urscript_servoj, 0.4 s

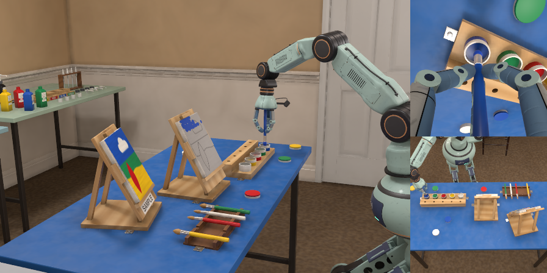R joints 45 37 71 15 68 -121, 422 -395 110, 3 11 -99, 34 93 12, 9, tips 0 -13 146, 11 6 145, -11 6 145. Torso joints 177. Base. Camera 427 1634 608, 12 -96 -25, -99 -12 -1
servoj([0.7882, 0.6541, 1.2389, 0.2592, 1.1839, -2.1159])
rq_move(238)
set_thumb([0.000, -0.013, 0.146])
set_index([0.011, 0.006, 0.145])
set_middle([-0.011, 0.006, 0.145])
set_torso([0.177])
set_base([0.000, 0.000, 0.0000])

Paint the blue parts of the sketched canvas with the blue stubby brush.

servoj([0.7693, 0.6467, 1.2623, 0.2192, 1.1463, -2.0850])
rq_move(244)
set_thumb([0.000, -0.012, 0.145])
set_index([0.010, 0.005, 0.145])
set_middle([-0.010, 0.006, 0.145])
